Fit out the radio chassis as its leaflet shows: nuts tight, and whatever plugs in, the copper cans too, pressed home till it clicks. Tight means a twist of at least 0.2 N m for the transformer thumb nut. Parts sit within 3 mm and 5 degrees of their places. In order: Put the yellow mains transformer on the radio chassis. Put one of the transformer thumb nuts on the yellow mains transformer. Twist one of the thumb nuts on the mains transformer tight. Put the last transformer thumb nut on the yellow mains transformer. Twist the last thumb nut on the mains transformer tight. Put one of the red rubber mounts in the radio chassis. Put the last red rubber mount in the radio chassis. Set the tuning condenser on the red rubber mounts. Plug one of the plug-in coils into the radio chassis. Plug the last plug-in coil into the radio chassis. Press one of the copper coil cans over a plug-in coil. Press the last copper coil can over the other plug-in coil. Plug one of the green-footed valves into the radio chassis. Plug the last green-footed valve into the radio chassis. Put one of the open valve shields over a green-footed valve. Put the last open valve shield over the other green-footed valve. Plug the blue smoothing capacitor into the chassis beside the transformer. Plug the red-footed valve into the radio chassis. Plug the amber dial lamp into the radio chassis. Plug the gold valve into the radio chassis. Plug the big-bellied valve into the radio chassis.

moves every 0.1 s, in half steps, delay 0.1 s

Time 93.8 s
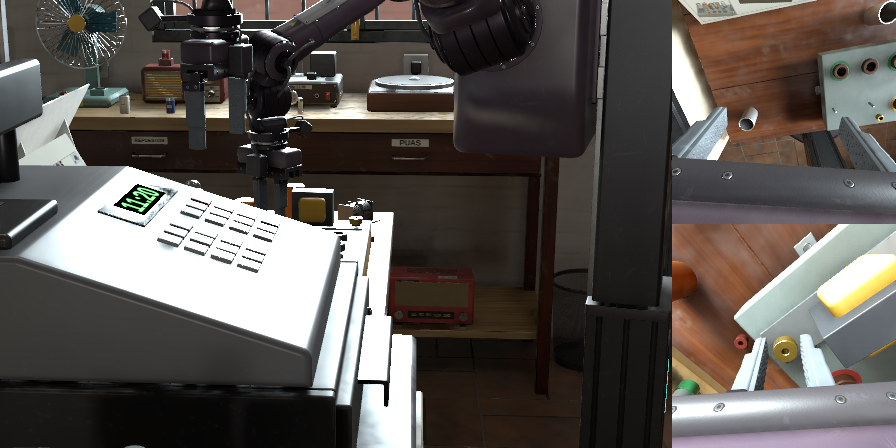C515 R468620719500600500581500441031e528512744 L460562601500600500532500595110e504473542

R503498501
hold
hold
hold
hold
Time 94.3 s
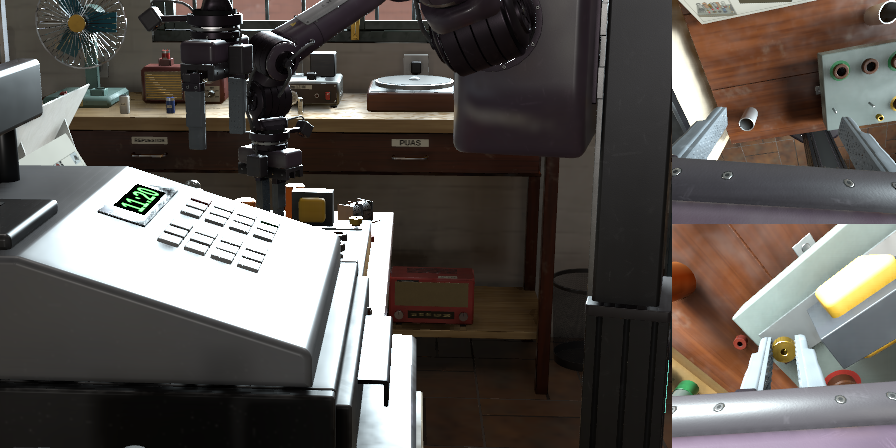C515 R468620719500600500580500440020e528512744 L460562601500600500532500595110e504473542

R500498500500506500500
R500498500500546500500
R500498500500588500500
R500498500500606500500
R501498502500610500500
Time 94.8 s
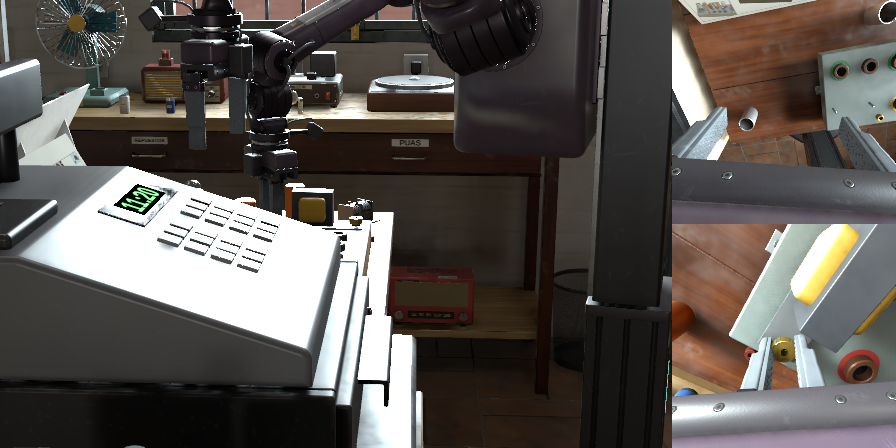C515 R468620719500600500547500412020e529515745 L460562601500600500532500595110e504473542

R501498502500610500500
R501498502502612499500
R501498502502612499500
R501498502500610500500e500518500 Le494500506
R501498502502610499500
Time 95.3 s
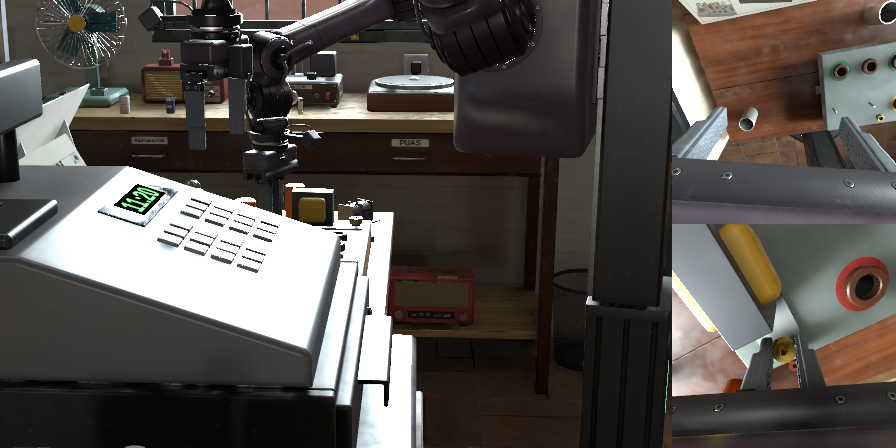C515 R468620719500600500446500416020e531522747 L460562601500600500532500595110e504473542

R502498504502610499500
R502498504500610500500e496506497 Le496500505
R502498504501610497500
R502498504501610497500e493502495
R502498504502610499500e493496495
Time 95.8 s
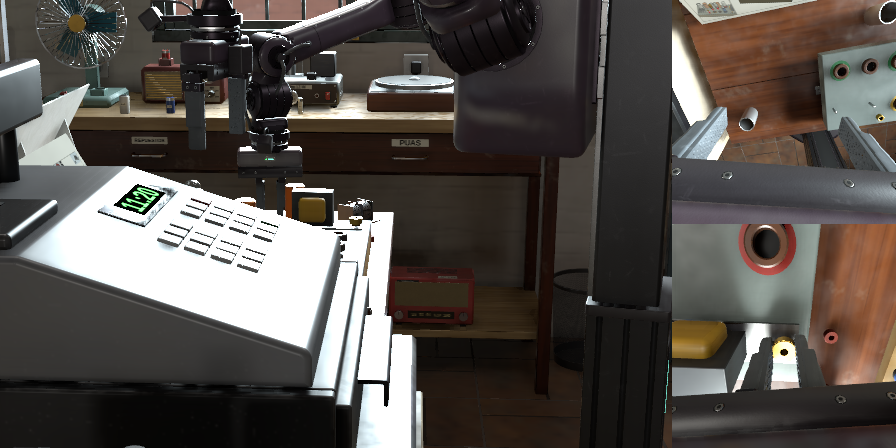C515 R468620719500600500400500504020e532525748 L460563601500600500532500595110e504473541

R502498504502610499500e495498496
R502498504501612497500e495500496 Le494500506
R505498504501612497500
R504498503501610497500e495500496
R504498503501610497500e490496494
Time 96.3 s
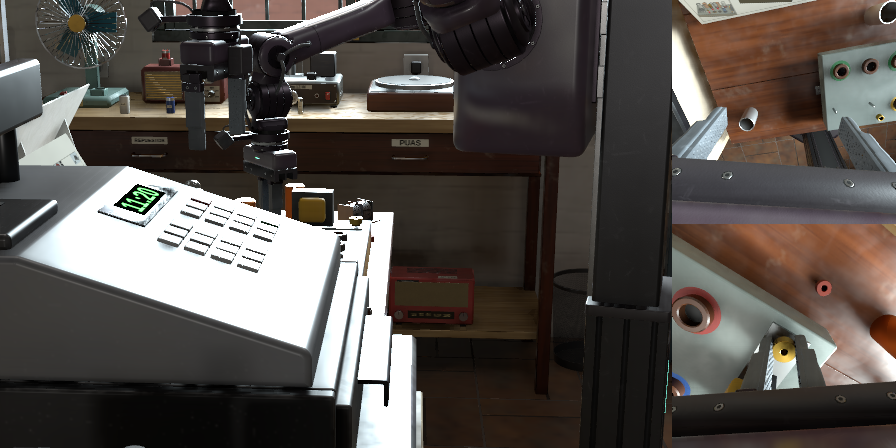C515 R468620719499600500454500589020e532526748 L460563601500600500532500595110e504473541

R504498503501610497500e494496494
R504498503502610499500e495500496
R504498503502602499514
R504498503500562500511
R504498503500520500500
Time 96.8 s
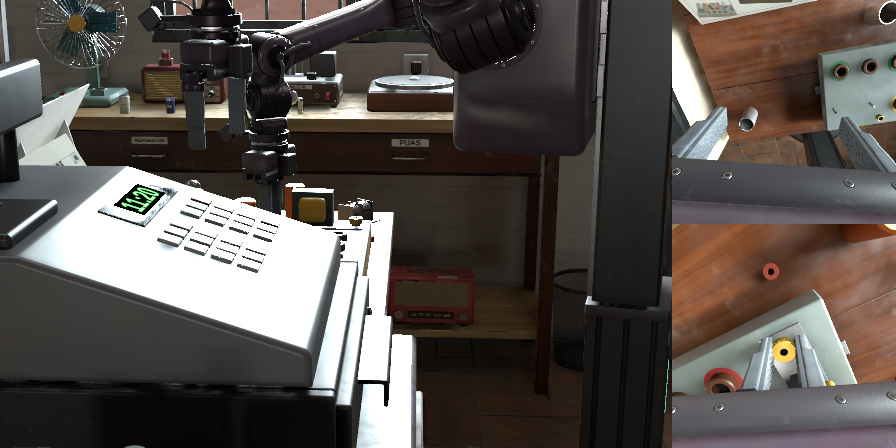C515 R468620719500600500548500588020e532526748 L460563601500600500532500595110e503473541

hold
hold
hold
hold
hold
hold
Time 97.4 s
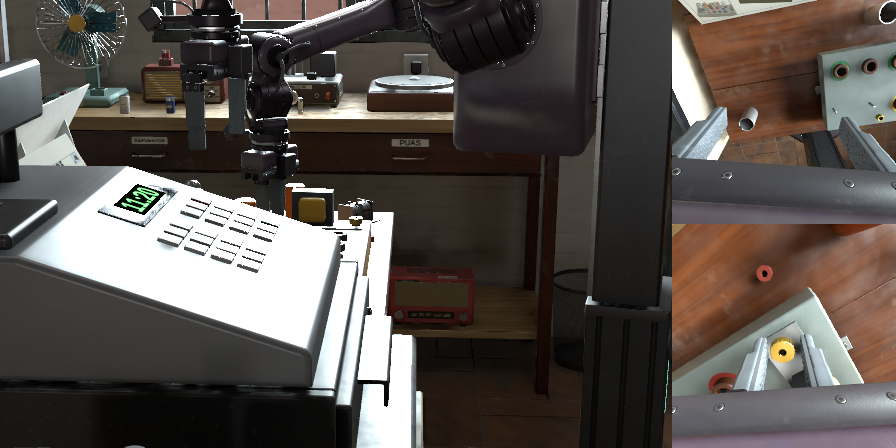C515 R468620719500600500551500586031e532527748 L460563601500600500532500595110e504473541

R504498498500500500500
hold
R502498499
hold
R502500499500492500500
R502500499500454500500
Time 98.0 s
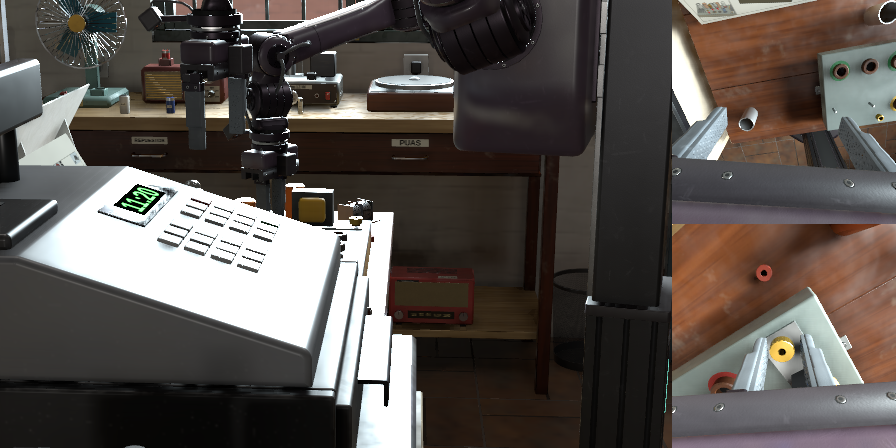C515 R468620719500600500550500586031e532527748 L460563601500600500532500595110e503473541

R502498499500412500500e487482493
R502496499498394501500
R502496499498392501500
R504498500501392502500e492478493
R502500499501392502500
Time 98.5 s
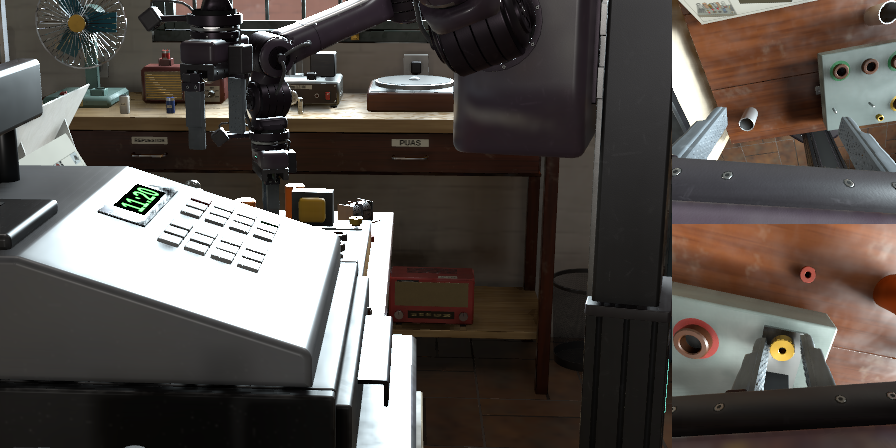C515 R468620719500600500467500594031e531523748 L460562601500600500532500595110e504473541

R502500499500392500500
R502498499498392501500e490478490
R502498499498392501500
R502498499501390502500
R504498498501392502500
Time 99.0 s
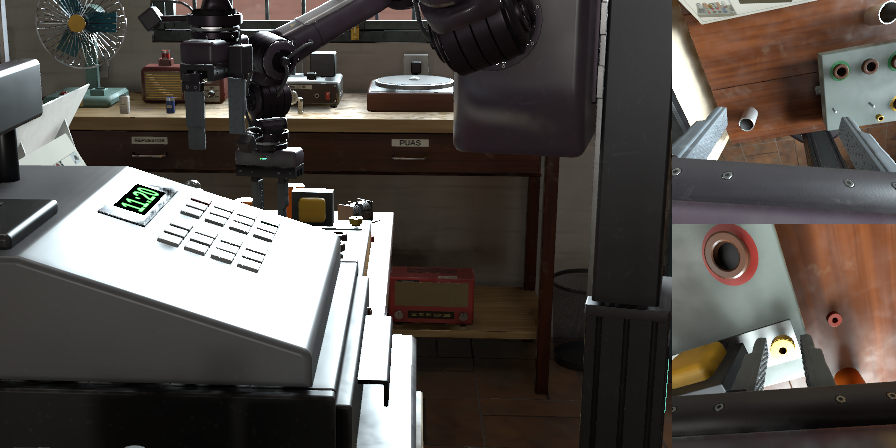C515 R468620719500600500402500518031e529516746 L460563601500600500532500595110e504473541

R503498501498392501500
R503498501498392501500e495500496
R503498501501392502500
R504500500501392502500e496504497
R502498499498392501500e497508499
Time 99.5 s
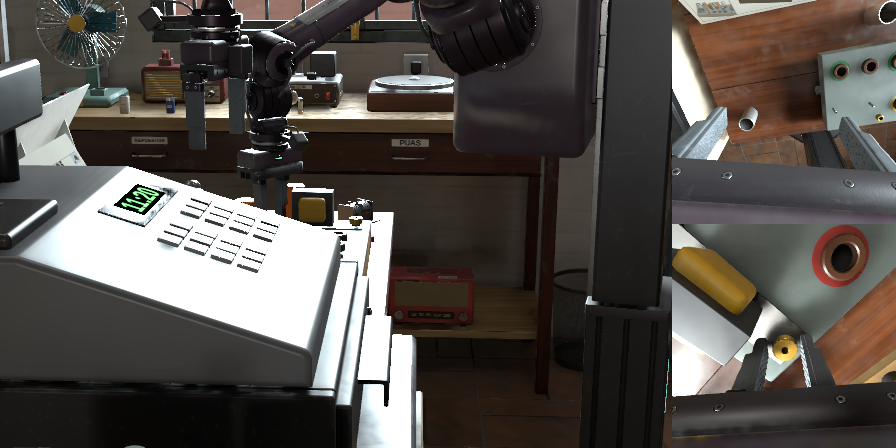C515 R468620719500600500435500424031e528513744 L460563601500600500532500595110e504473541

R503500501498392501500e497508499
R502498499501390502500
R502498499501390502500e496502497
R502498499498392501500e497510499
R503500501500392500500e496504497
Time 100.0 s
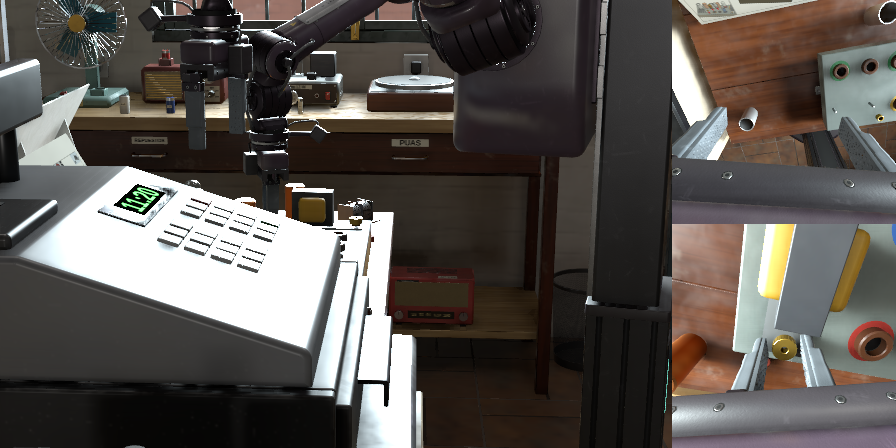C515 R468620719500600500533500406031e528513744 L460563601500600500532500595110e504473541

R503498501500398500500e497508499
R502498499500438500500
hold
R503498501500498500500
R504498500500500500478
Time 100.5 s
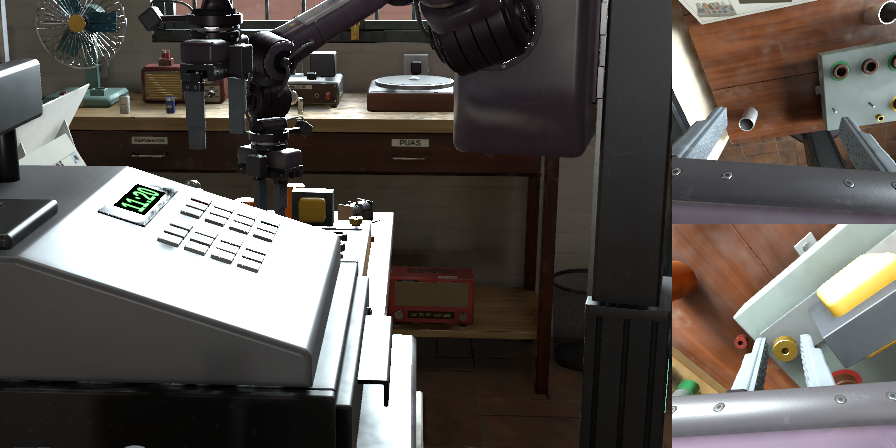C515 R468620719500600500580500440031e528514745 L460562601500600500532500595110e504473541

hold
hold
hold
hold
hold
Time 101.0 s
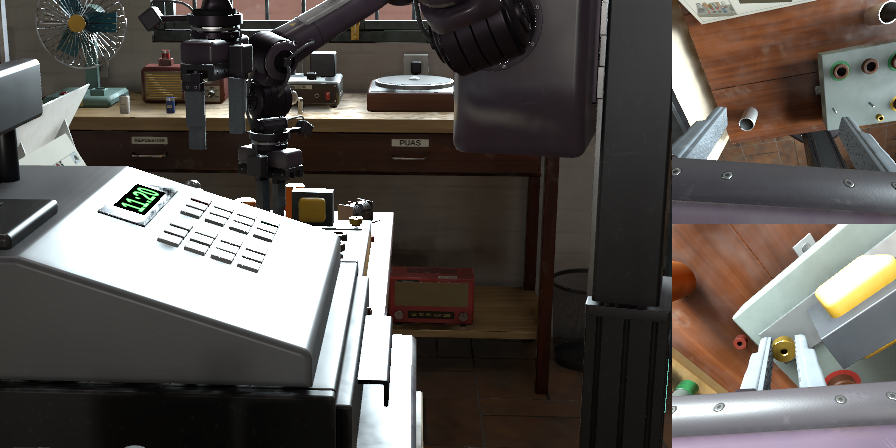C515 R468620719500600500580500440021e529514745 L460562601500600500532500595110e504473541

R500500500500508500500
R500500500500546500500
R501500502500588500500
R501500502500606500500
R501500502500608500500
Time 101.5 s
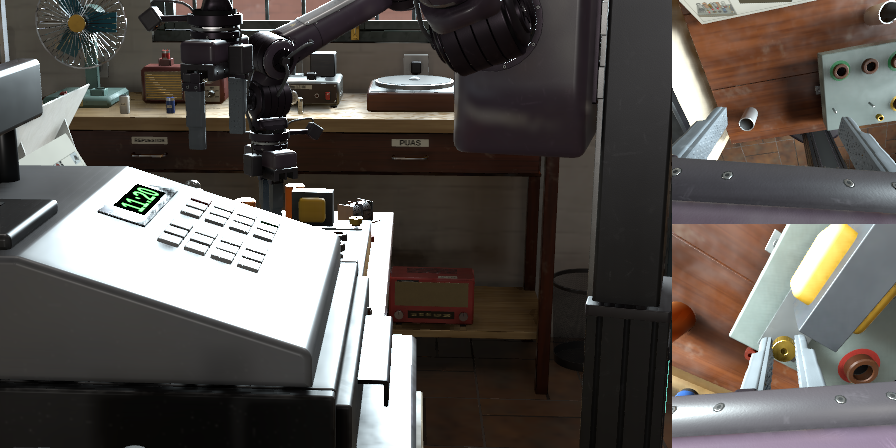C515 R468620719500600500546500411020e529517746 L460562601500600500532500595110e504473541

R501500502500610500500
R501500502502610499500
R501500502502608499500e498518501
R501500502502610499500
R502500504502610499500
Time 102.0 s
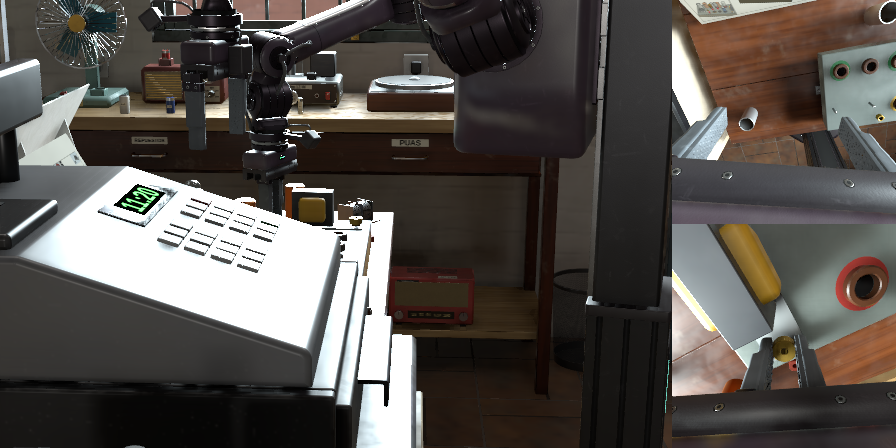C515 R468620719500600500446500416020e531523748 L460563601500600500532500595110e504473541

R502498504502608499500e496504497
R502498504502608499500e491496496
R502498504502610499500e493494495
R502498504502610499500
R502498504501608497500e493502495
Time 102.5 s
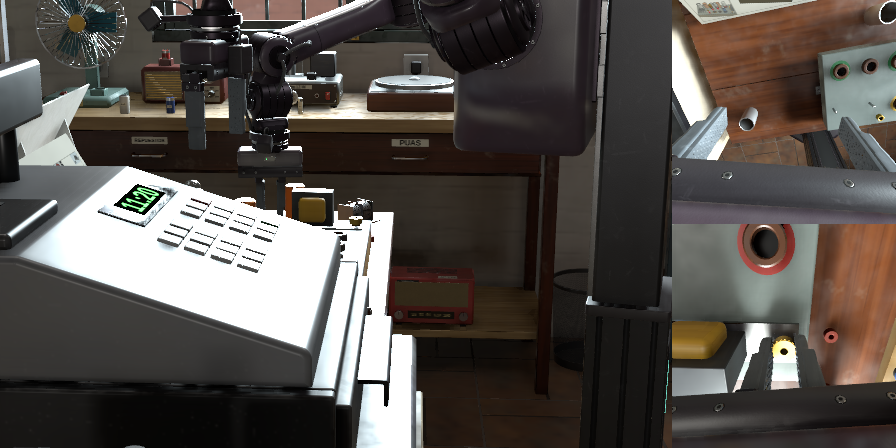C515 R468620719499600500400499505020e532525748 L460562601500600500532500595110e503473541

R502498504501608497500e494498494
R502498504502610499500e495500496
R504498503502610499500e494498497
R504498503500608500500
R504498503501608497500e495500496 Le496500505
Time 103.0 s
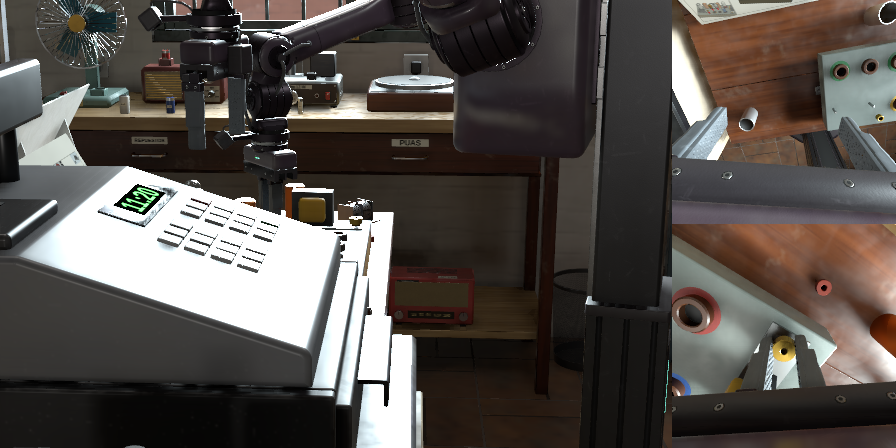C515 R468620719500600500454500589020e532525748 L460563601500600500532500595110e504473541

R504498503501610497500e492494493
R504498503502610499500
R504498503502602499515
R504498503500562500511
R504498503500520500500
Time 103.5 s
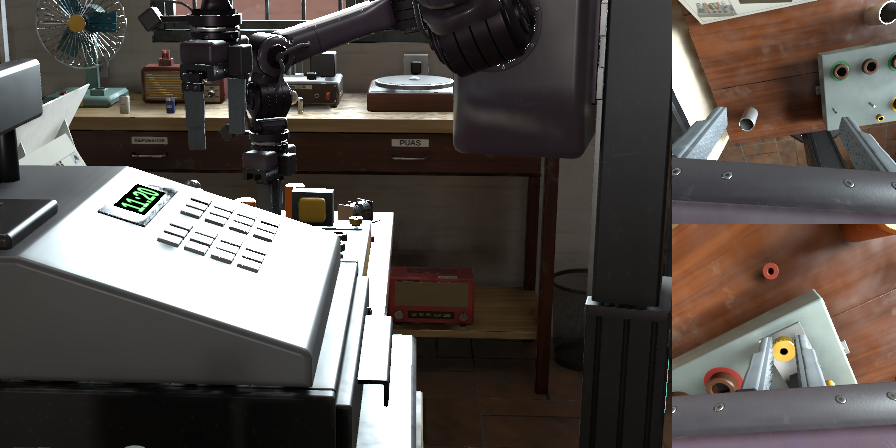C515 R468620719500600500548500588020e532527748 L460563601500600500532500595110e504473541

hold
hold
hold
hold
hold
hold
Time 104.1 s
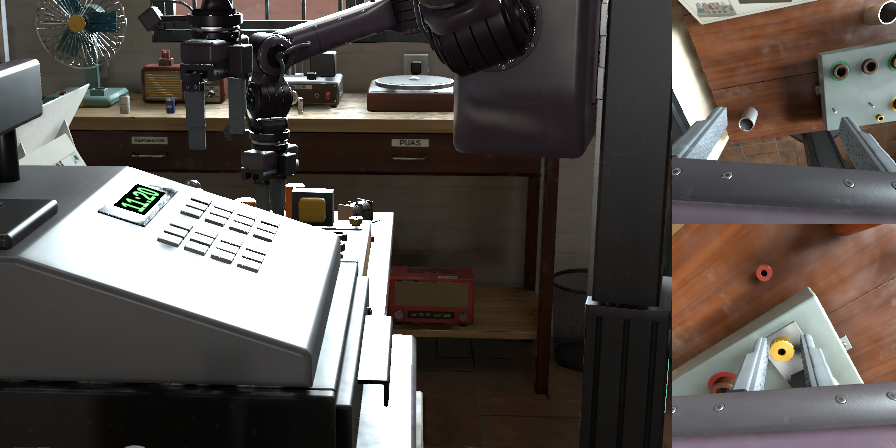C515 R468620719500600500551500586031e532528749 L460563601500600500533500595110e504473541

R502498499500454500500
R502498499500408500500e489484492
R502500499501394502500
R502498499499392503500e493476495
R504498500498392501500
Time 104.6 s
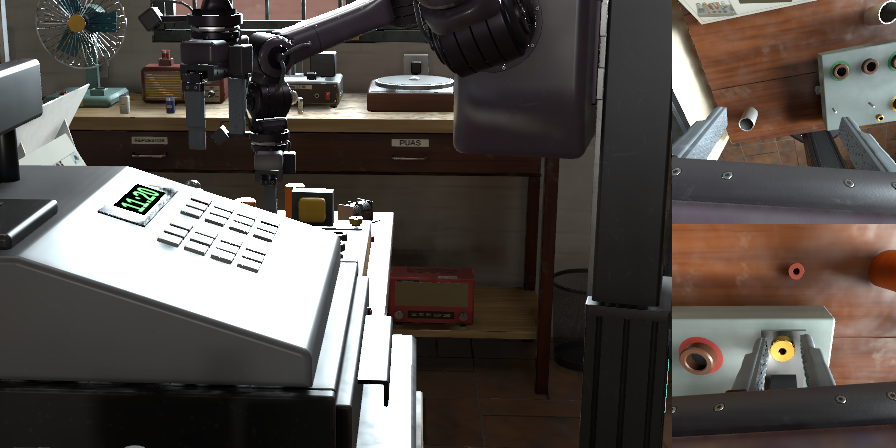C515 R468620719500600500487500599031e531525748 L460563601500600500532500595110e504474541

R502498499500390500500
R502500499500390500500
R502498499498392501500e491478491
R502498499499392503500
R502498499501392502500
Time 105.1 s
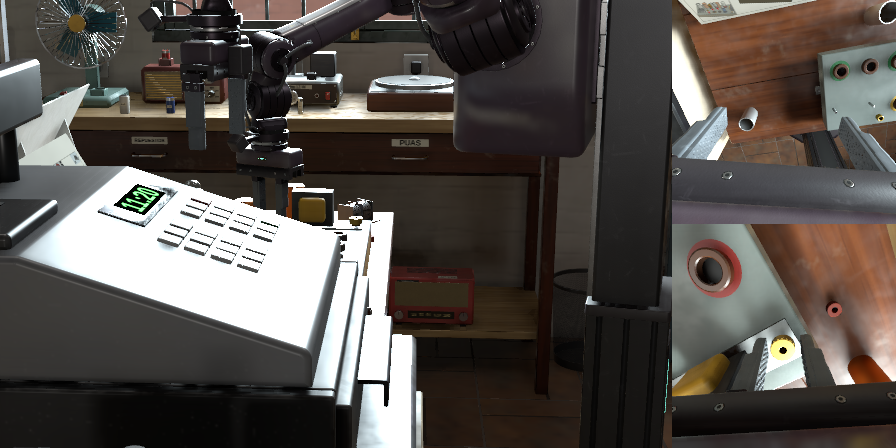C515 R468620719500600499408500538031e530519746 L460563601500600500532500595110e504473541

R503498501501392502500e488474486
R503498501498392501500
R502498499500392500500e495496496
R502498499501390502500
R503500501498392501500e495498496
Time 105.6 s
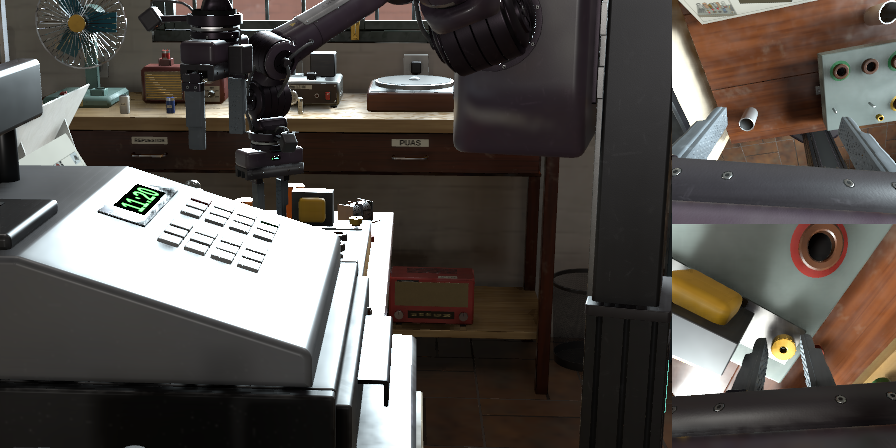C515 R468620719500600500421500439031e528514745 L460563601500600500532500595110e504473541

R502498499498392501500e497508499
R504498500501392502500
R503498501501392502500e496504497
R502498499498392501500
R504500500498392501500e495500496
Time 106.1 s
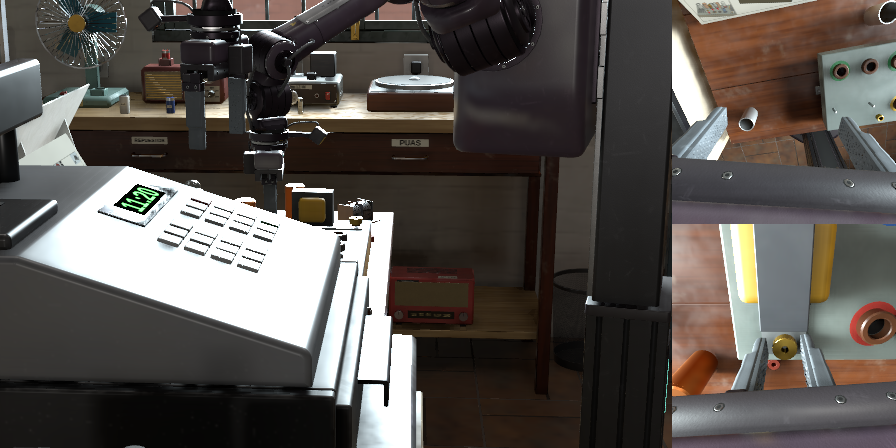C515 R468620719500600500513500401031e528514745 L460563601500600500532500595110e504473541

R502498499501392502500e496502497
R502498499500398500500e497506499
R503498501500438500500
R503500501500480500500
hold
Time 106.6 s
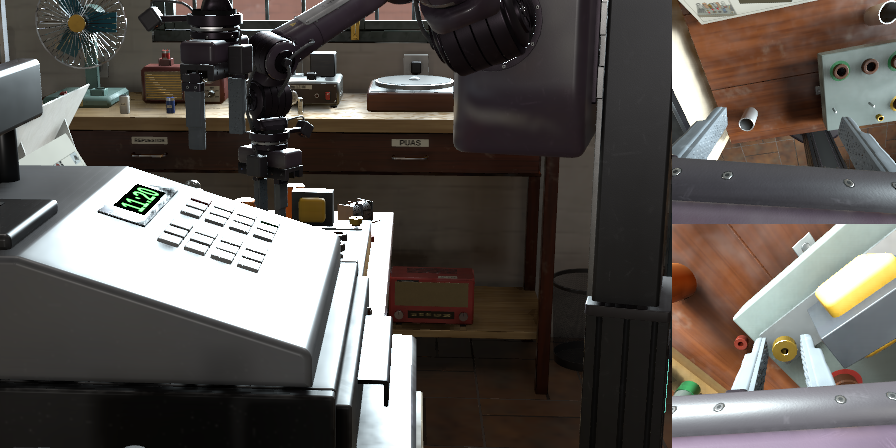C515 R468620719500600500580500440031e528514744 L460563601500600500532500595110e504473541

R502498499500500500478
hold
hold
hold
hold
hold
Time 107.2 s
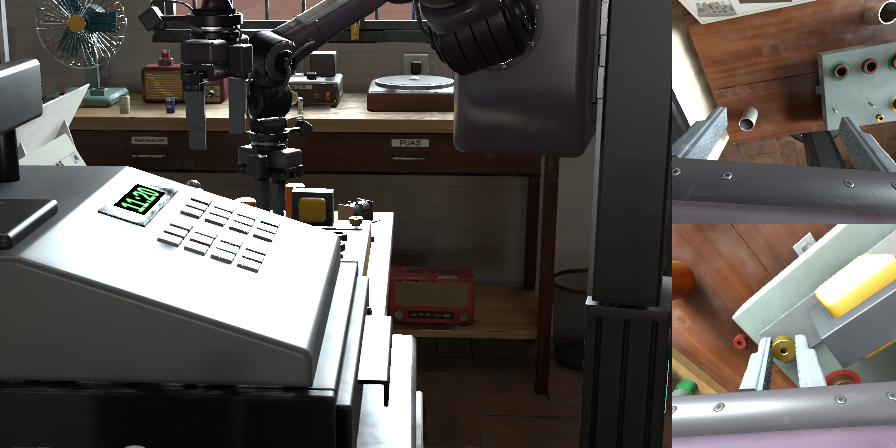C515 R468620719500600500580500441021e528513744 L460562601500600500532500595110e504473541

R501498502500508500500
R501498502500546500500
R501498502500588500500
R501498502500606500500
R501498502500610500500
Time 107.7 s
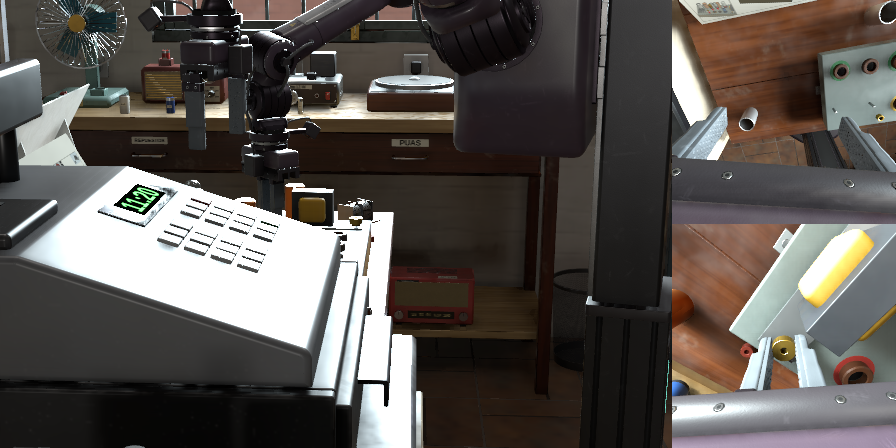C515 R468620719500600500555500417021e529516745 L460563601500600500532500595110e504473541

R501498502502610499500
R501498502502610499500
R501498502502610499500e501518502 Le496500505
R501498502500610500500
R502498504502610499500
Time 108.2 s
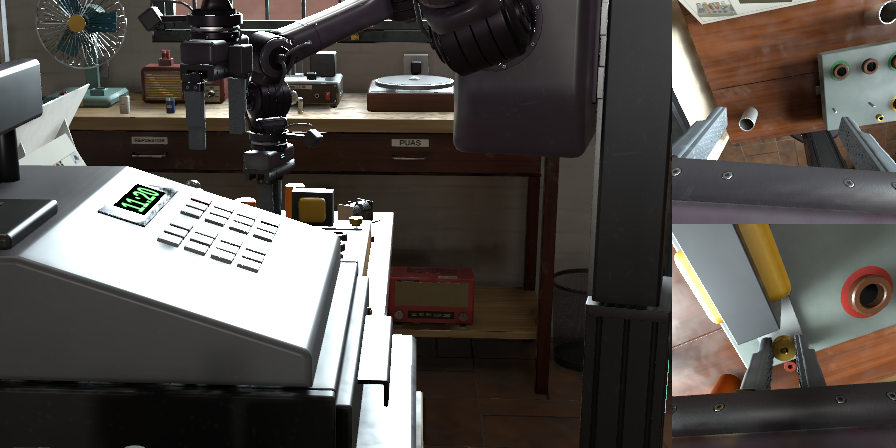C515 R468620719500600500456500410021e531522747 L460563601500600500532500595110e504473541

R503498501502610499500e496508497
R503498501502610499500e498502496
R503498501502608499500e494504497
R503498501502608499500e495498496
R503498501502608499500
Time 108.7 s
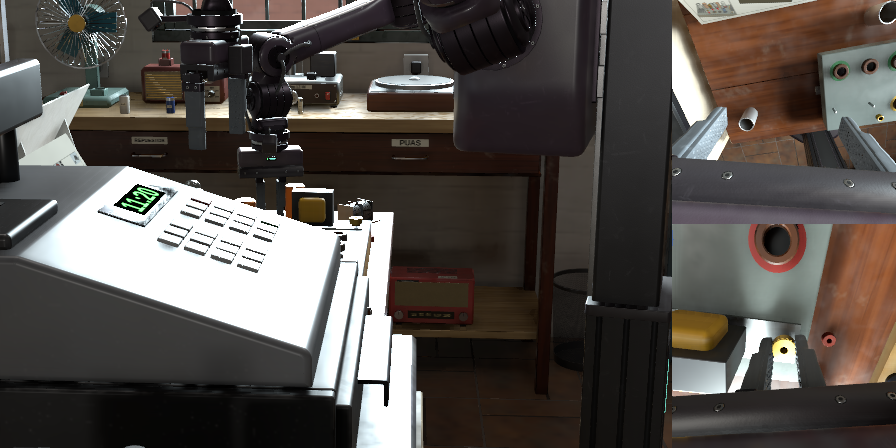C515 R468620719500600500400500494020e532525748 L460563601500600500532500595110e503473541

R503498501502608499500e495500496
R503498501500610500500e496498497
R501498502499610498500e495500496
R501498502499608498500e495500496
R501498502500608500500e494496497
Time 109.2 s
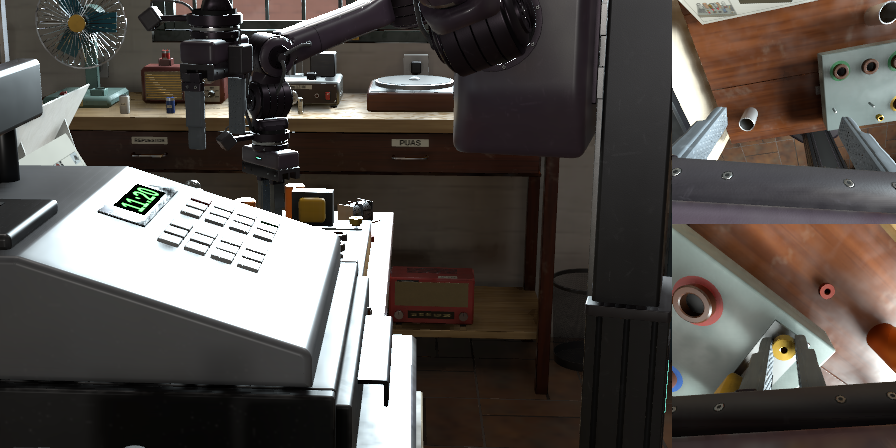C515 R468620719500600500445500584020e532525748 L460562601500600500532500595110e504473541

R501498502500610500500e496496497
R501498502502610499500
R502498504502602499515
R502498504500562500511
R502498504500520500500
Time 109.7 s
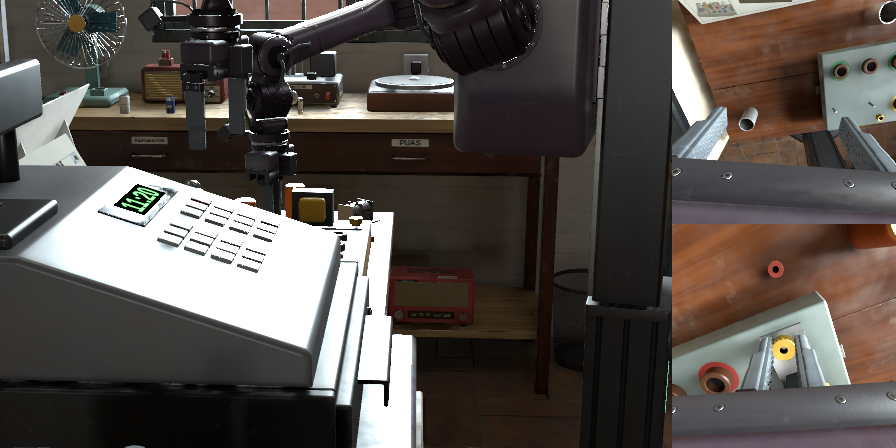C515 R468620719500600500543500590020e532527748 L460563601500600500532500595110e504473541

hold
R502498504500500500500
hold
hold
hold
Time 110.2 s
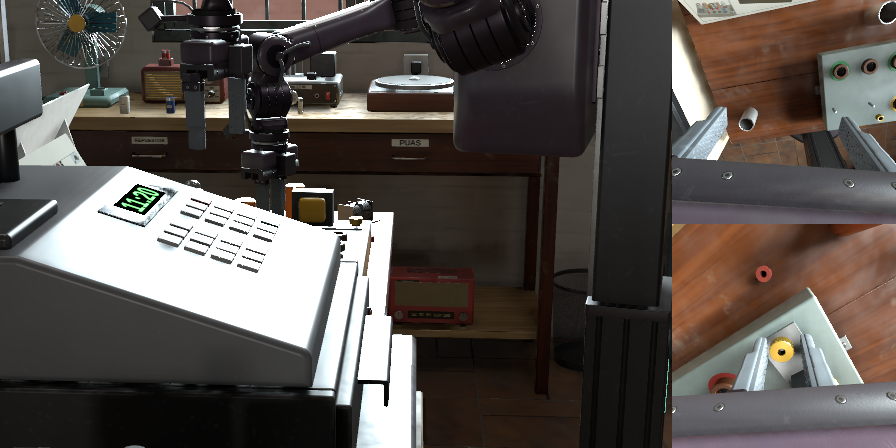C515 R468620720500600500551500586031e532527748 L460563601500600500533500595110e504473541

hold
hold
R502498499500458500500
R502498499500416500500e489484492
R502500499499402503500
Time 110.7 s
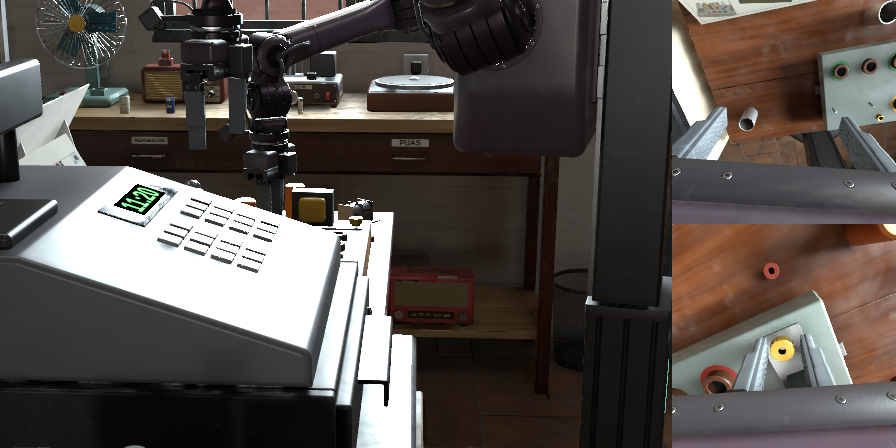C515 R468620719500600500531500595031e532527748 L460562601500600500532500595110e504473541

R502498499499402503500
R504498500500402500500e490478494
R502498499500402500500
R502498499500402500500
R502498499500402500500
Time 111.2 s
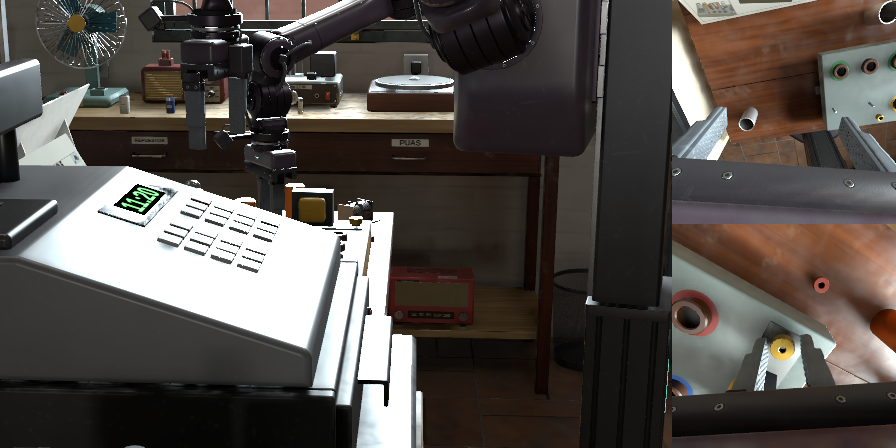C515 R468620719500600500440500580031e531521747 L460562601500600500532500595110e504473541

R502498499499402503500e490478490
R504500500499402503500
R502498499500402500500
R502498499500402500500
R502498499498402501500
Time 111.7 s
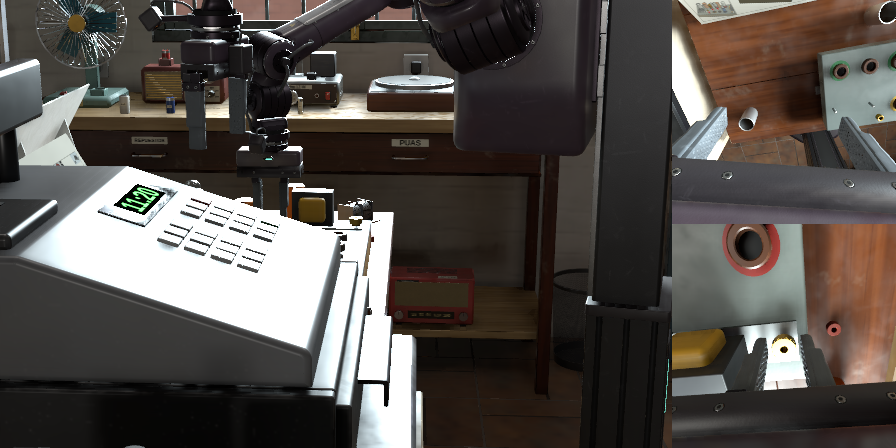C515 R468620719500600500400500498031e529516745 L460562601500600500532500595110e503473541

R503498501499402503500e493492492
R502498499499402503500e495504496
R503498501500408500500
R503498501500444500500
R502498499501482502500
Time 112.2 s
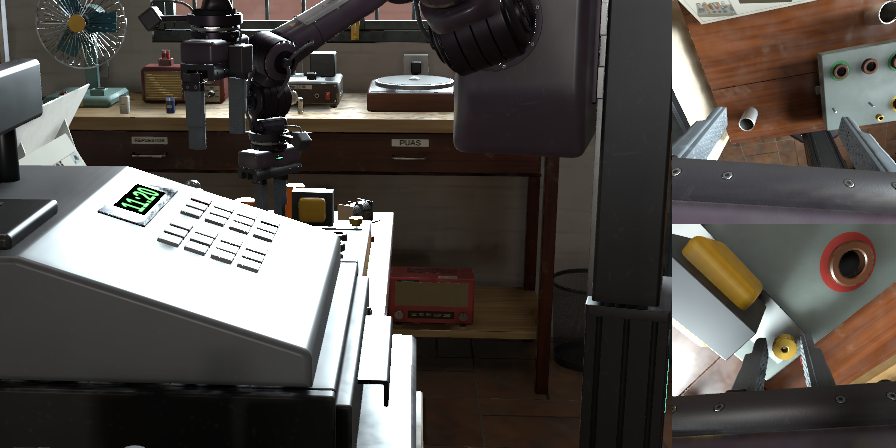C515 R468620719500600500438500422031e528513744 L460562601500600500532500595110e504473541

hold
R503498501500500500478
hold
hold
hold
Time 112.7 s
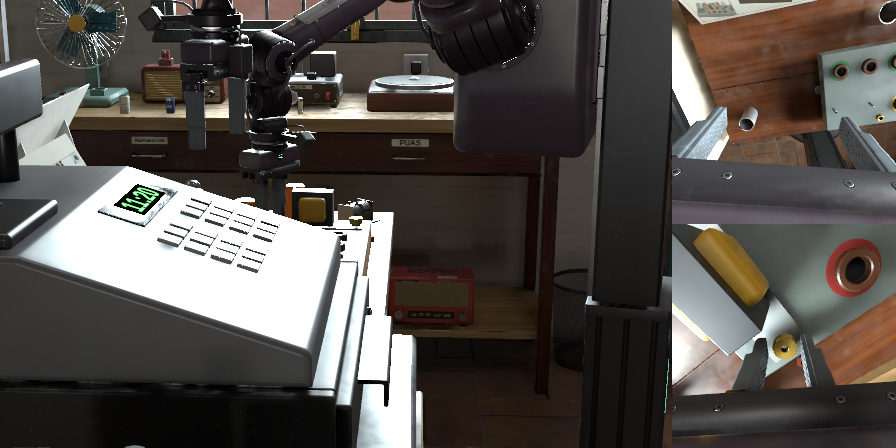C515 R468620719500600500441500420031e528513744 L460562601500600500532500595110e504473541

hold
hold
R504500500500508500500
R504500500500542500500
R504500500500580500500
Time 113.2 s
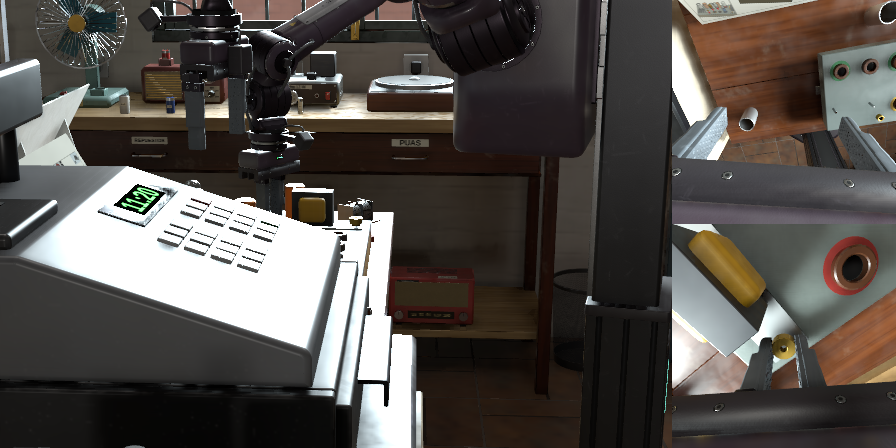C515 R468620719500600500435500424021e528513744 L460563601500600500532500595110e504473541

R504500500500596500500
R504500500500598500500
R503500501499598498500
R502500499499598498500
R502500499502598499500
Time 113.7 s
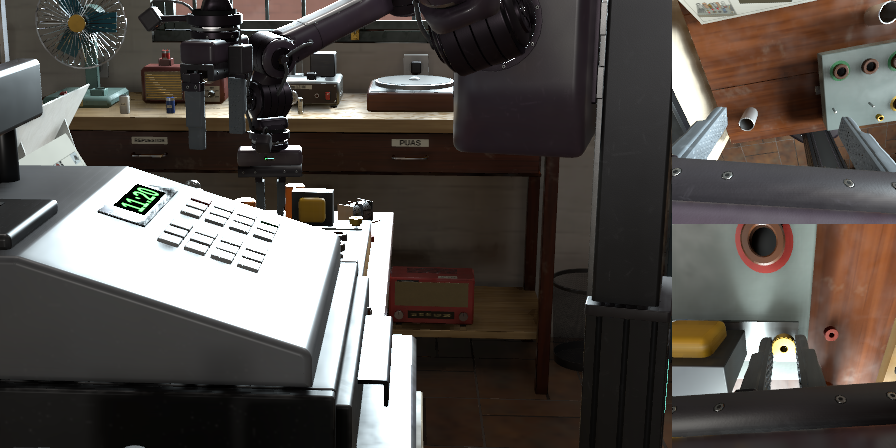C515 R468620719500600500400500505021e530520747 L460562601500600500532500595110e504473541

R502500499502598499500e496514497
R502500499500598500500
R501500502500598500500
R501500502500598500500e497514499
R501500502500598500500e494498497
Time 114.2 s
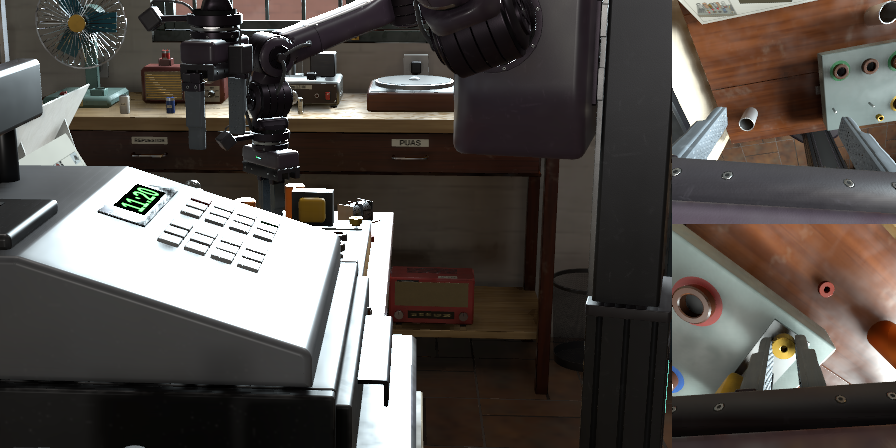C515 R468620719500600500446500584021e532525748 L460562601500600500532500595110e504474541

R501500502500600500500
R501500502500598500500e495500498
R501500502500598500500
R499500503500592500515e499508498
R499500503500558500510
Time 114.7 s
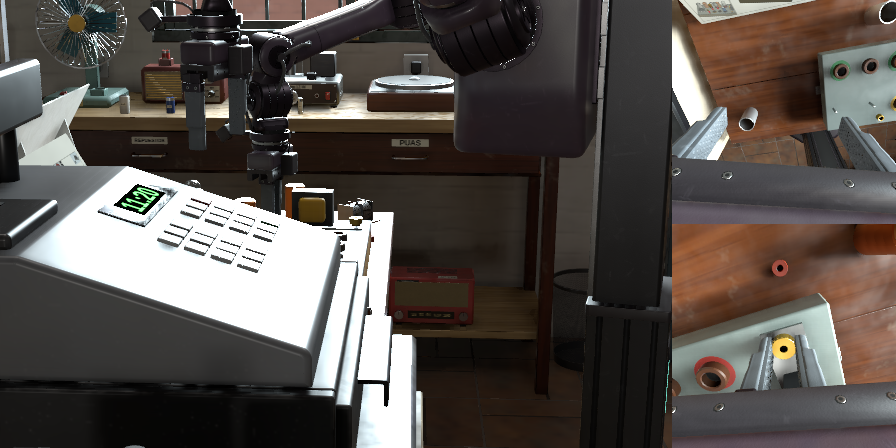C515 R468620719500600500536500593021e532525748 L460563601500600500532500595110e504473541

hold
R502498504
R503498501
hold
hold
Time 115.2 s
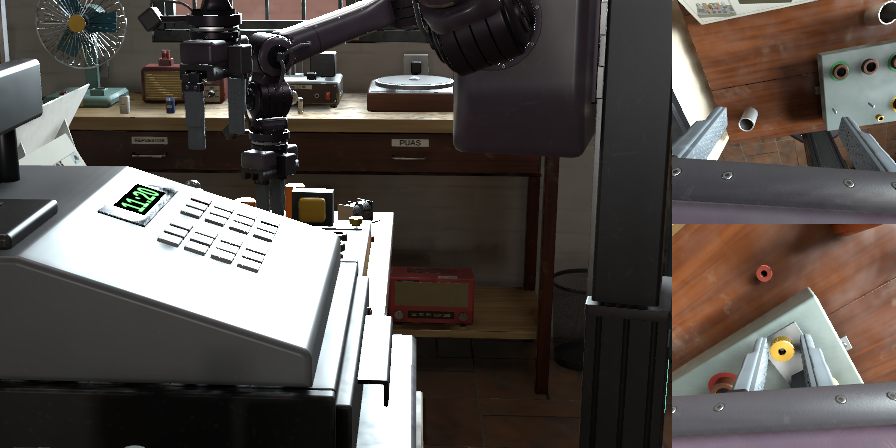C515 R468620720500600500551500586031e532526748 L460563601500600500533500595110e504473541

hold
hold
R502498499500458500500
R502498499500414500500
R502498499500400500500e488480495
R502500499501400502500
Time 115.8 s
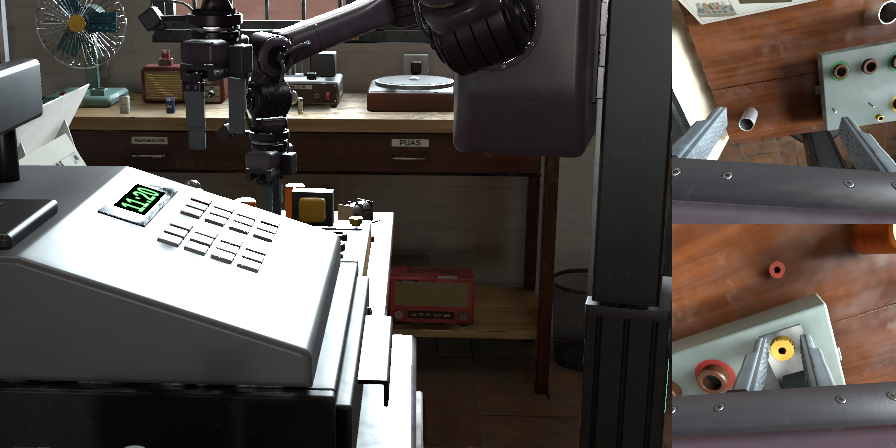C515 R468620719500600500521500598031e531525748 L460562601500600500532500595110e504473541

R502498499499400503500
R504498498498398501500e491480491
R504498500500398500500
R502498499500400500500
R502498499500400500500e490478490
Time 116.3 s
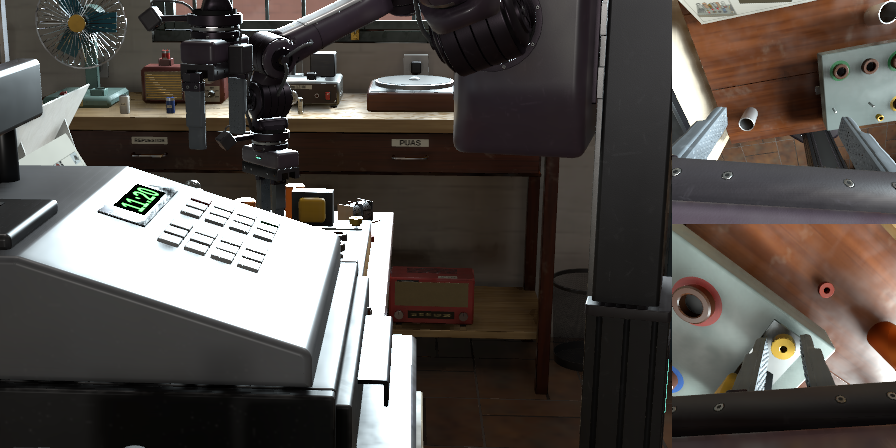C515 R468620719500600500431500572031e530519747 L460562601500600500532500595110e504473541

R502498499499400503500
R502498499499400503500
R503500501500398500500e491494491
R503498501500398500500
R502498499498406501500e496502497
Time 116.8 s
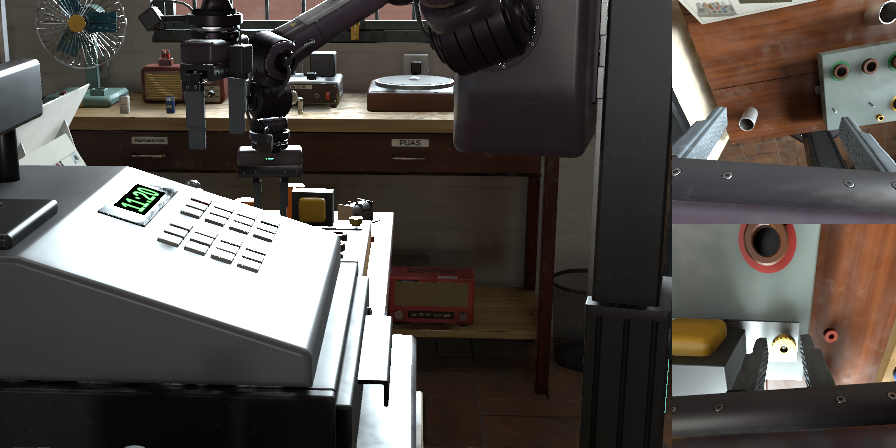C515 R468620719500600500401500483031e529514745 L460562601500600500532500595110e504473541

R502498499499442503500
hold
R502498499500498500500
R502498499500500500478
hold
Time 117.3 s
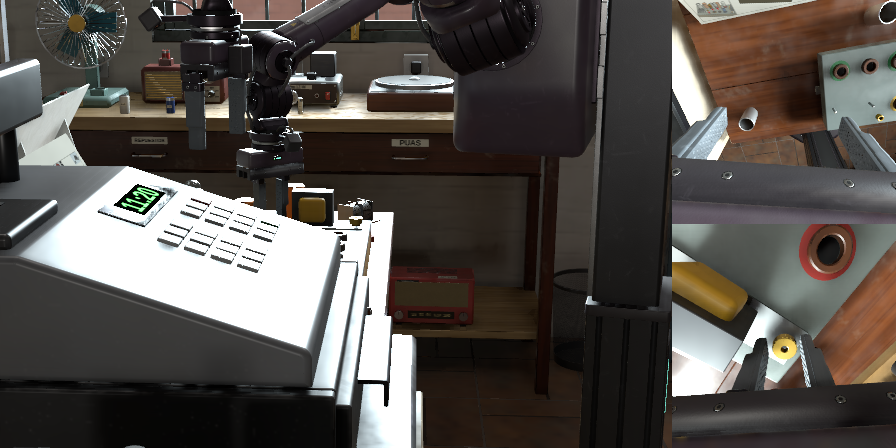C515 R468620719500600500419500442031e529514745 L460563601500600500532500595110e504473541

hold
hold
hold
hold
R503500501500508500500
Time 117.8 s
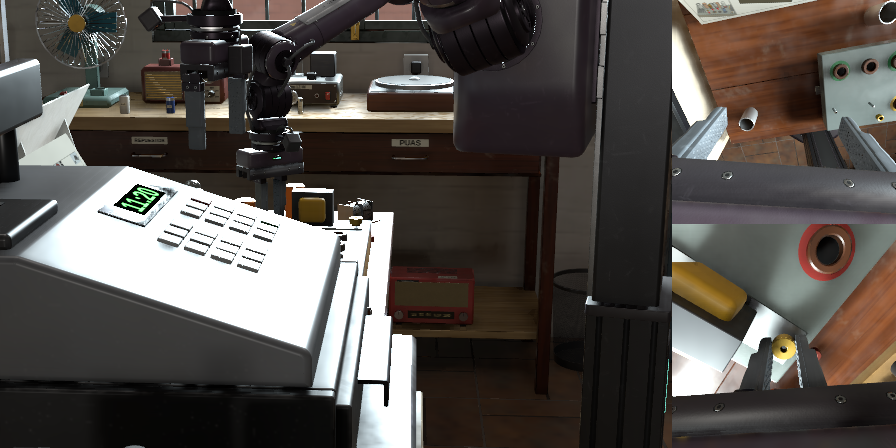C515 R468620719500600500419500442022e529514745 L460563601500600500532500595110e504473541

R503500501502546499500
R503500501502586499500
R503500501500602500500
R503500501499606498500
R503500501499606498500
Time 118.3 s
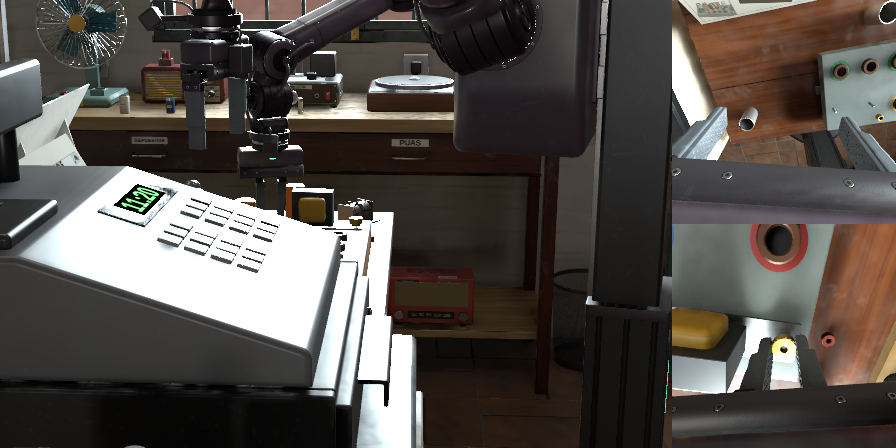C515 R468620719499600500400499492022e530518747 L460562601500600500532500595110e504473541

R503500501501604497500e496518497
R503498501501604497500
R503498501501606497500
R501498502500606500500
R501498502500606500500e496506497 Le495500503
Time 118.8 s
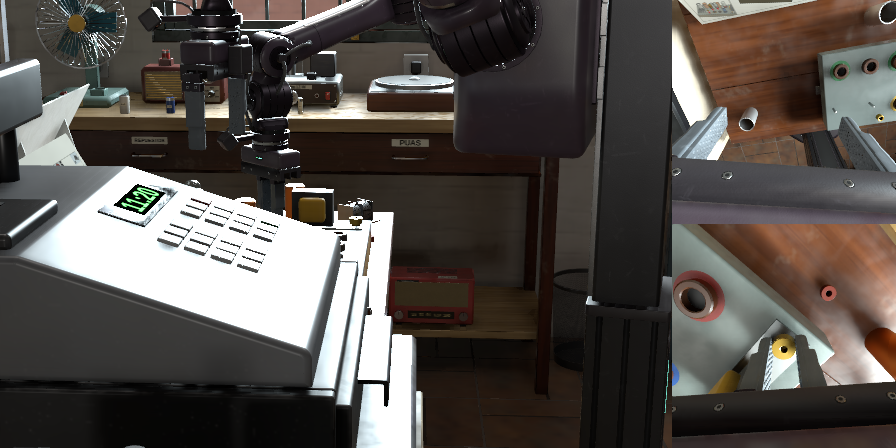C515 R468620719500600500441500581022e531524748 L460563601500600500532500595110e504473541

R501498502500606500500e493496495 Le495500503
R501498502502606499500
R499498503500606500500
R499498503500600500500e499514498
R502500504500564500500
